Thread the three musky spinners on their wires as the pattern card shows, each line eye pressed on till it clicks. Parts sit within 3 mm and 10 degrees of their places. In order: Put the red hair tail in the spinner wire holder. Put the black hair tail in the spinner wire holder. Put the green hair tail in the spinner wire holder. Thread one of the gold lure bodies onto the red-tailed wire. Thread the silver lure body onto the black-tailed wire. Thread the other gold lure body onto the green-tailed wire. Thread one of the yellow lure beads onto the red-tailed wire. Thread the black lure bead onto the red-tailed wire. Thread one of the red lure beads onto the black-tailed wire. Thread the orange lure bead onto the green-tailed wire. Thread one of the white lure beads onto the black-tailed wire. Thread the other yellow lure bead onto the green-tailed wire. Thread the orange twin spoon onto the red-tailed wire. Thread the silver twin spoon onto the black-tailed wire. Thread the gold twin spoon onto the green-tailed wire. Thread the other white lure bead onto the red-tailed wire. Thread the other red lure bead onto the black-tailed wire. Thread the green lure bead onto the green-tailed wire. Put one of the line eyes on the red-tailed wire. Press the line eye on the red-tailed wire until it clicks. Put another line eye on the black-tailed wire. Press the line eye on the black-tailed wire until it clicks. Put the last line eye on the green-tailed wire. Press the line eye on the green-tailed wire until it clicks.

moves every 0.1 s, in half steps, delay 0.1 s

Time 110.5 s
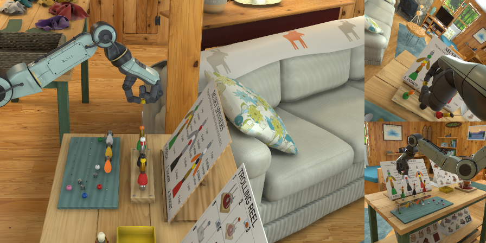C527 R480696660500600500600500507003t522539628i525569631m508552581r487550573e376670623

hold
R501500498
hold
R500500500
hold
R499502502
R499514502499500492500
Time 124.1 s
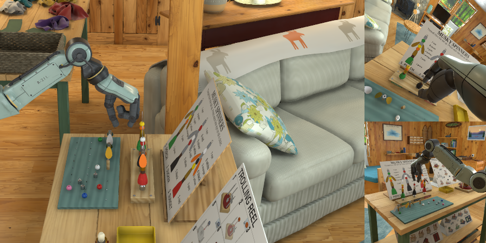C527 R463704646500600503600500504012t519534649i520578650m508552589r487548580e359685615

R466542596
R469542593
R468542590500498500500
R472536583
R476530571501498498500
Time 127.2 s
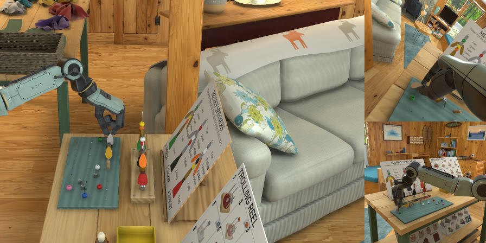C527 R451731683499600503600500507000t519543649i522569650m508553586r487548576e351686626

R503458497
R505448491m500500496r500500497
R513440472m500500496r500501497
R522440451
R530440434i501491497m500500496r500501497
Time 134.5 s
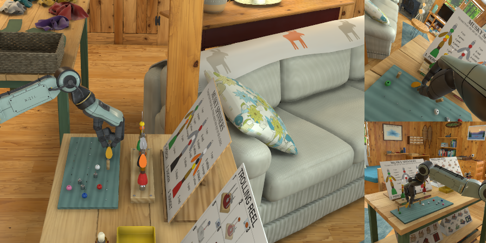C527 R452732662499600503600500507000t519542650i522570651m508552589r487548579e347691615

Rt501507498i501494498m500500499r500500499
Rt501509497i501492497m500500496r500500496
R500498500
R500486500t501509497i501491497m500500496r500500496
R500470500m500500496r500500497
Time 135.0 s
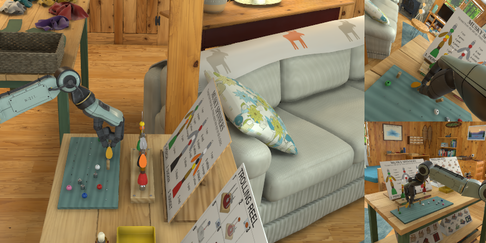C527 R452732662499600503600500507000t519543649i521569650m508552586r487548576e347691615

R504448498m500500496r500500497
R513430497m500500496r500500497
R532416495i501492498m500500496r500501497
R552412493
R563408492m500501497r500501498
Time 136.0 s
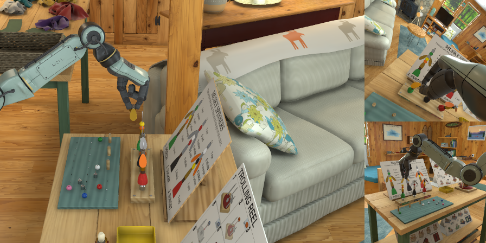C527 R475693660499600503600501507000t519544649i521569651m508553577r486550569e375671623

R522492502
hold
R497500500
hold
hold
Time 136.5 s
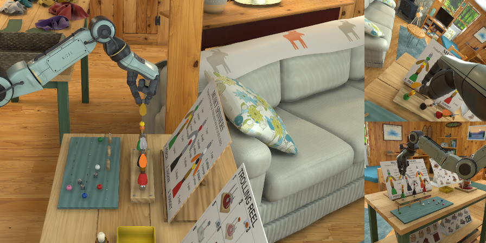C527 R479691660499600503600501507000t519544649i521569651m508553577r486550568e377669623

hold
R500512500500502497500
R499526502499504494500
R499530502499504494500
R499528502501504496500
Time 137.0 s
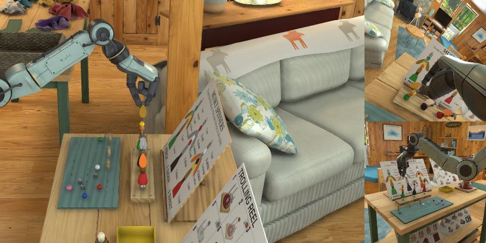C527 R479695661502600503600498505000t519544649i521569651m508553577r486550568e374672623

R499526502
R500524500
R500528500
R500536500t501506498i501494498r500501500
R500538500t500502499i500498499
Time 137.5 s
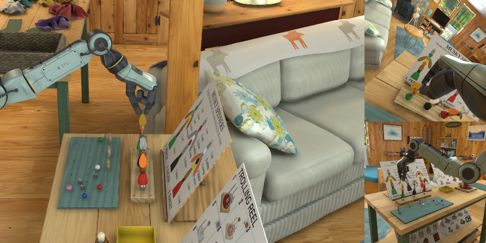C527 R479702661503600503600497504000t519543649i521569651m508553577r486550568e371674622

R500530500t500499500i500501500r500499500
R500516500r500499500
Ri500501500
Rt501499500i500501500
Rt500497500i499503500
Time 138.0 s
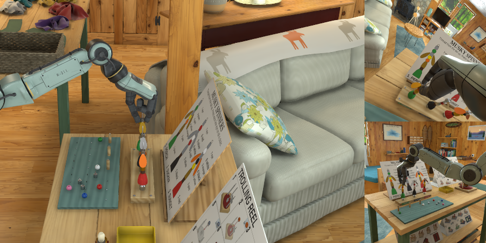C527 R479708661503600503600497504001t519541649i521570651m508553577r486550568e370675622

Rt500493500i499507500m500500502r500499503
Rt500493500i499508500m500501505r500499507
Rt500496500i499505500m500499505r501499507
Rm500500504r501499507
R500498500m500498506r500500505
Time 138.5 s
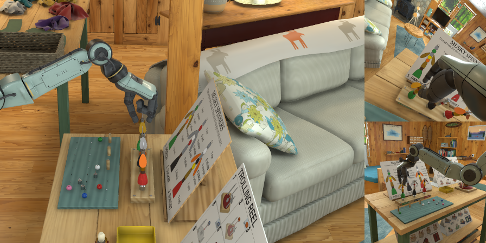C527 R479708661503600503600497504012t519535649i520578651m508553582r486549575e370675622

R500482500
R500466500m500499505r500500502
R500460500
R500464500m500501502
R500478500
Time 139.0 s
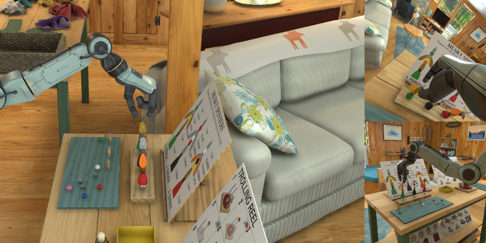C527 R479701661504600503600496504011t519535649i520578651m508552588r487548580e372674622

R500492500
hold
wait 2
Rt500495501i499507501
Rt500481502i499522502
Rt500465501i499533500
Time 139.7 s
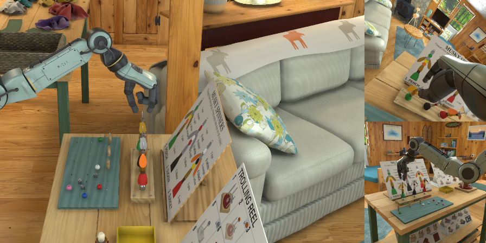C527 R479699661503600503600497504016t519532650i520582651m508552589r487548580e372673622

Rt501463499i500535498
Rt501469496i501527496
Ri501515497
hold
hold
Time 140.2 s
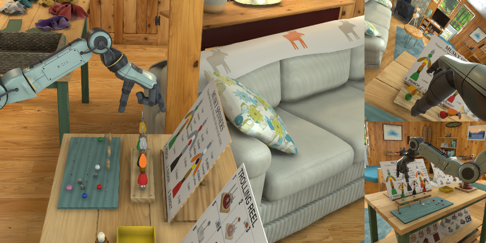C527 R479699661503600503600497504081t520488648i520624649m508552589r487548580e372673622

R488502490500506500500t500506501i500499500
R472506477500512500500t500510501i500495501
R460520467499520502500t499512501i499492501
R451536463499526502500t499511500i499491501
R442546463497530503500t500511500i500490501
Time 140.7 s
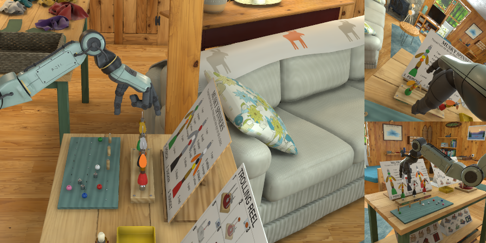C527 R472702655503600503600497492068t520498649i520618650m508552589r487548580e365680620

R437548467497532503500t500511500i500490500
R433546469497534503500t500510497i500489500
R434546467497534503500t501511490i500489496
R444556465497530503500t502512483i500489491
R452570464497526503500t502509483i501490485
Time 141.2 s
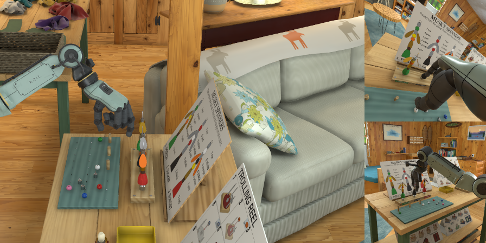C527 R455715646503600501593498463041t520516643i520600648m508552589r487548580e350689617

R461574469499520504500t501506489i502491484
R472566477500514503500t501506496i503491490
R480550484499510502500t501506499i502491496
R485536490t500503500i500497499
R493518497t500502500i500497500
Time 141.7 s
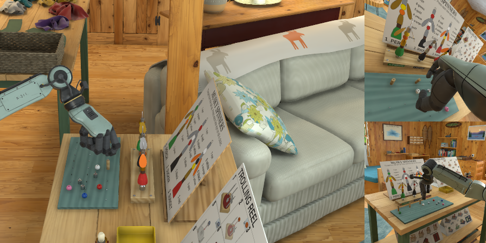C527 R446732639500600500586500449022t522527629i523585631m508552589r487548580e342694613

Rt500499500i500497500
R500500500t500501500
Rt500504500i501495500
hold
Rt500504500
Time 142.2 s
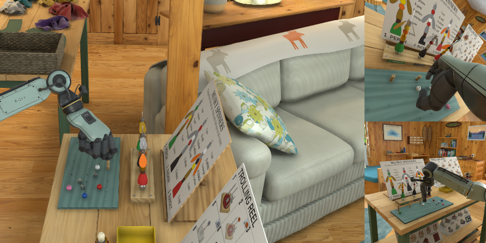C527 R445733639500600500586500449018t522530629i523580631m508552589r487548580e342694613

Rt500503500
Rt500498499i500499499
Rt500500499i500497499m500500498r500500498
Rt500501500i499500500m499500500r500501500
Rt500501500i500499500
Rt500502500i500502500m500500501r500500501
Rt500501500i500501500
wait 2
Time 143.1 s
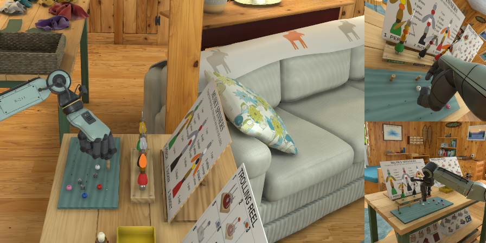C527 R445733639500600500586500449012t522534629i523579630m508552589r487548580e342694613

R500520500
R500538500
R498544499
R501538498
R500528500
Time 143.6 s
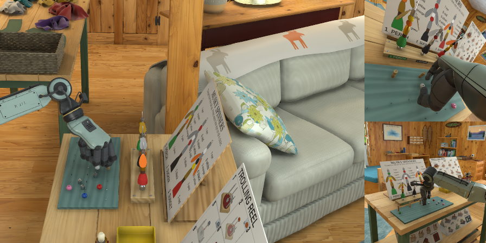C527 R446742639500600500586500449012t522534629i523579630m508552589r487548580e341694612

R500518500t500502500i500498500
R500508500t500505500i500495500
R500504500
Ri501495500
Ri501495500
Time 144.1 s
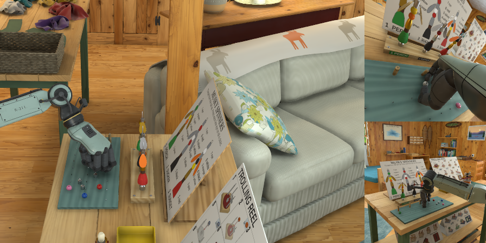C527 R446745639500600500586500449006t522538629i524574630m508552589r487548580e340694612

Rt500501500i501495500
Rt500502500i500495500
Rt500498500i500499500
Rt500500499i500499499m500500498r500500498
R498500499t500501498m500500496r500500496
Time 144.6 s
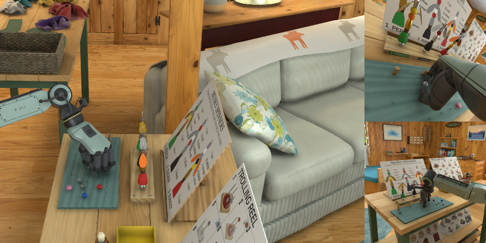C527 R446744639500600500586500449005t522538629i524570631m508552589r487548579e340694612

R500488500t500504498i500497499
R504472498500498500500m500500496r500500496
R512454492500494500500m500500496
R524442483500488500500r500501497
R540432473500482500500m500500498
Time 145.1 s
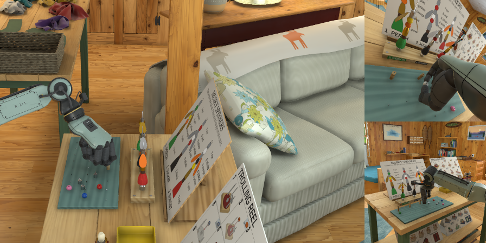C527 R448735637501600500588499453003t522539628i524569631m508553582r487549574e342694612

R553428463499478502500
R560428458500476500500
R560428458500474500500
R560428458500472500500
R561428457500470500500
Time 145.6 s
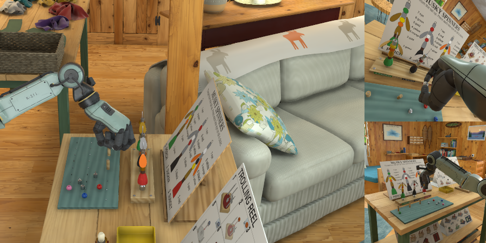C527 R464716626500600500597500476003t522539628i524569631m508553582r487549573e355688608

R559432455500468500500
R561434454500468500500
R560442451501472498500
R555452452501478498500
R539466462501486498500
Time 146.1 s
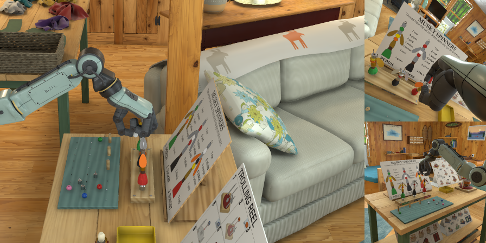C527 R480699613500600500600500503003t522539628i524569631m508553582r487549573e372678601

R525476476500492500500
R512488489
hold
hold
R500500500500500497500
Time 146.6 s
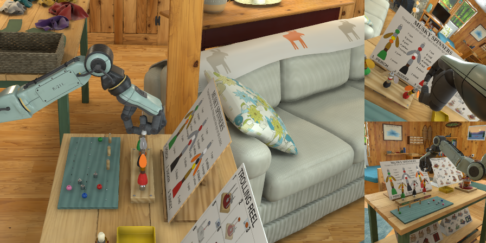C527 R483696610499600500600501507003t522539628i524569631m508553582r487549573e376675599

R500500500
hold
Rt501502500
hold
R500502500
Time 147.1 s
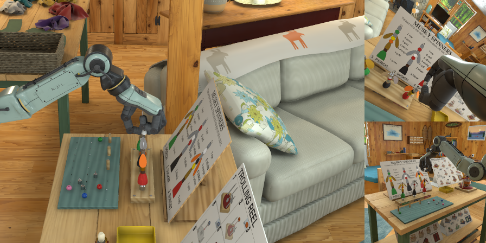C527 R483696610501600500600499507003t522539628i524569631m508553582r487549573e375675599

R497514500502500494500
R496526502504500488500
R496530502504500488500
R497528500502500491500
R499526502
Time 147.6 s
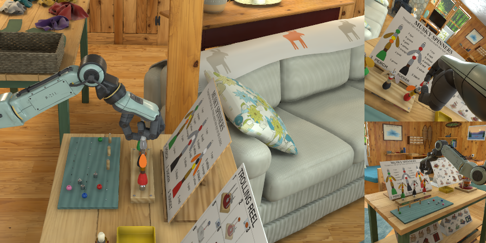C527 R483701610508600502599492507003t522539629i524569631m508553582r487549573e371679599

R500526500501500498500
R500528500t500501500i500499500
R500528500t500499500i500501500
R499518502
Rt500499500i500501500
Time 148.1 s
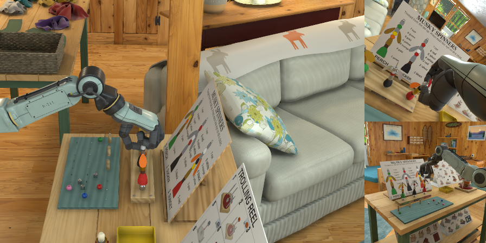C527 R483709610509600503599491507004t522538629i524570631m508553582r487549573e367682598

Rt500498500i500501500
Rt500496500i499503500
Rt500494500i499509499m500500502r500500502
Rt500496500i499507500m500500505r500499504
Rt500499500m500500506r500499505
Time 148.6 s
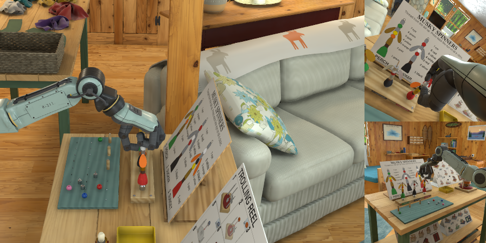C527 R483709611509600503599491507013t522533629i523578630m508552584r487549574e367682598

R500496500t500501500i500501500m500500505r500499505
R500482500m500500503
R500464497
R498452496500504500500m500500501
R494454495499510502500
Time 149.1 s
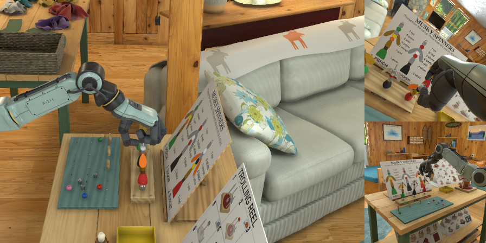C527 R483702610509600503599491506013t522533629i523579630m508552589r487548579e368681598

R483482486499520502500
R472514477500530503500
R465532479499536504500
R466536488499536504500
R467538499499536504500
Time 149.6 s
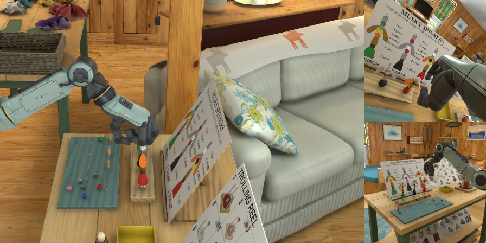C527 R475705606507600500597493478013t522534629i523579630m508552589r487548579e363685601

R468538508499536504500
R467538512499536504500
R465540515499536504500
R462544515499536504500
R462546515502536504500
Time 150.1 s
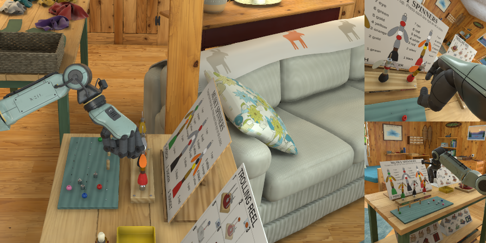C527 R466716609503600499584497446013t522534629i523579630m508552589r487548579e356688606

R460548514502536504500
R457550512499534504500
R455552508500534503500
R455550508502532504500
R461542507502524504500
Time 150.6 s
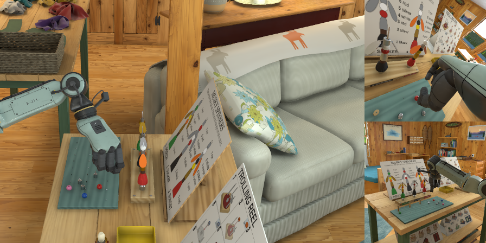C527 R454729612500600500562500422013t522534629i523579630m508552589r487548579e351691609

R472528503502516501500
R484516500
hold
R500500500499500502500
hold
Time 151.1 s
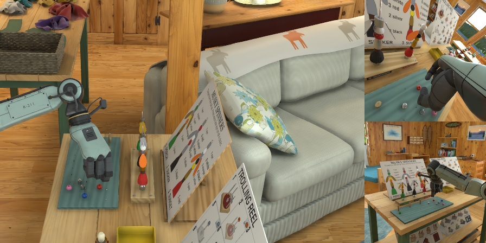C527 R450733612500600500556500417013t522534629i523579630m508552589r487548579e349691609

hold
R500518500
R500536500
R498542499
R501538498
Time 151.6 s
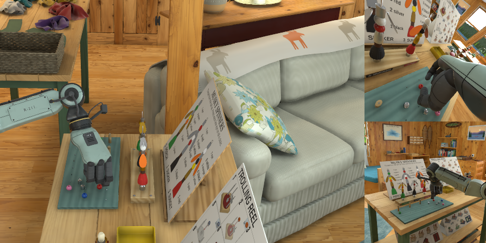C527 R450740612499600500556500417013t522534629i523579630m508552589r487548579e348692609

R500528500
R500516500t500502500i500498500
R500510500t500505500i500495500
R500504500
Ri501495500
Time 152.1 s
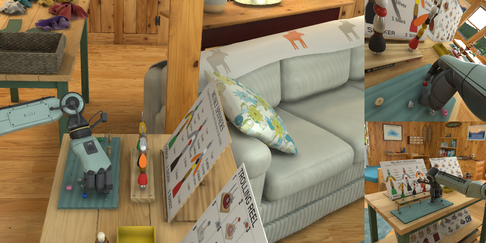C527 R450744612499600500556500417007t522537629i524575631m508552589r487548579e348692609

Ri501495500
R500500500t500501500i501495500
Rt500502500i500495500
Rt500498500i500499500
Rt500500499i500498499m500500499r500500499
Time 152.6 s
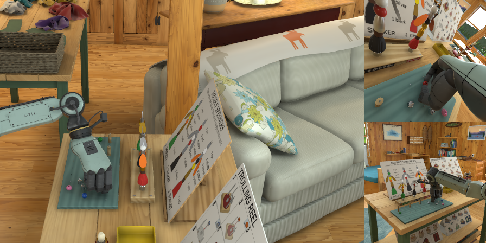C527 R450744612500600500556500417004t522538629i524570631m508552589r487548579e348692608

R500500500m500500496r500500497
R500488500500498500500t500504499i500497499r500500496
R502474501500496500500m500500496
R508458506500488500500t501504499m500500496r500500497
R517444511500478500500r500501497
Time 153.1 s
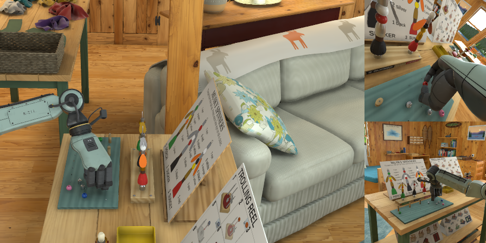C527 R451739612500600500560500420003t522539629i524569631m508552584r487548575e348692608

R525438517500470500500m500500497
R531440522500468500500r500501498
R531446522500466500500
R529450521500466500500
R531450522500466500500
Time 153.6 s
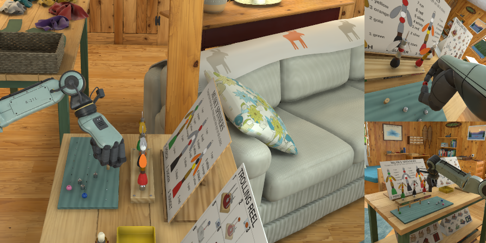C527 R458723618500600500581500442003t522539629i524569631m508552581r487549572e352690609

R531452522500466500500
R532456521501466498500
R532458521503466500500
R532458524503466500500
R535458523500468500500
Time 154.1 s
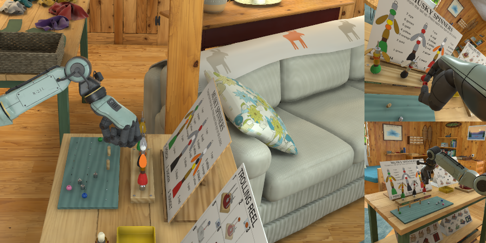C527 R467711624500600500596500471003t522539629i524569631m508552581r487549572e360686609

R537458525500468500500
R539458529501466498500
R540456533501468498500
R543454532501472498500
R535462526502478501500
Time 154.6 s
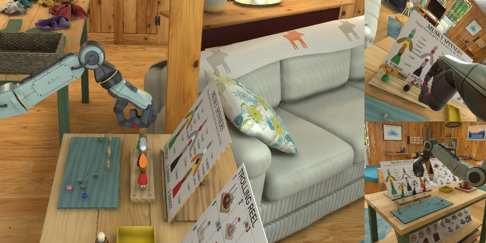C527 R477700631500600499600500499003t522539629i524569631m508552581r487549572e369679610

R523476519502488501500
R512488510501496498500
hold
hold
hold
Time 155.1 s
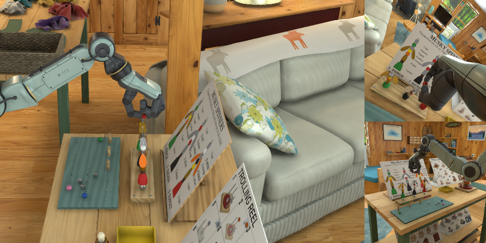C527 R482696635500600500600500507003t522539629i524569631m508552581r487549572e376674611

hold
R499514502
R497528500
R497532500
R498528499
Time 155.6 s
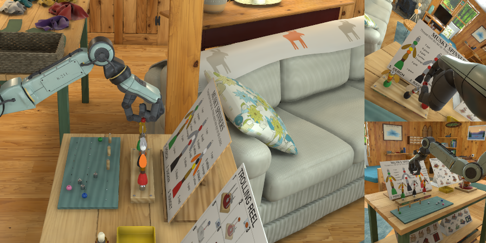C527 R481700635500600500600500507003t522539629i524569631m508552581r487549572e374675611

R498526499
R498524499t500502499
R500526500t500501500i500499500
R500528500t500499500i500501500
R500518500
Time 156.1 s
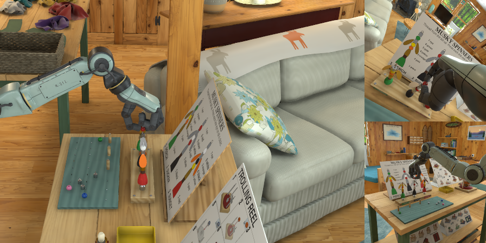C527 R481708635500600500600500507003t522539629i524570631m508552581r487549572e372677610

Rt500499500i500501500
Rt500499500i500501500
Rt500496500i499504500
Rt500493500i499509500m500500503r500500502
Rt500495500i499507500m500500505r500499505
Rt500499500m500500506r500499506
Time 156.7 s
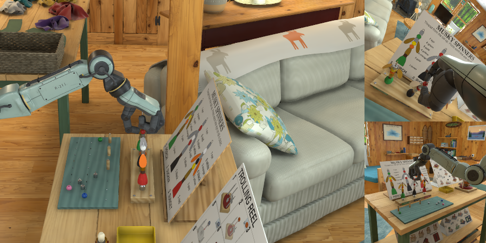C527 R481709635500600500600500507012t522533629i523576631m508552583r487549573e372677610

R500496500t500502500m500500505r500499505
R500482500
R500464500m500500502
R497452503500502500500r500500501
R494452508500508500500
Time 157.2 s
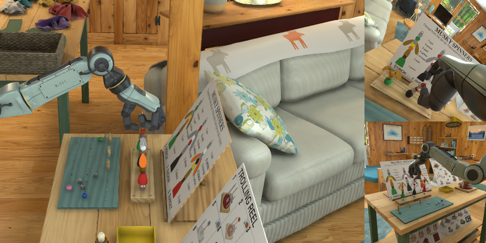C527 R481704635500600500600500507012t522534629i523579631m508552589r487548579e373676611

R479476526500520500500
R464504545499528502500
R452526559499532502500
R450534565500536500500
R448540564499536502500
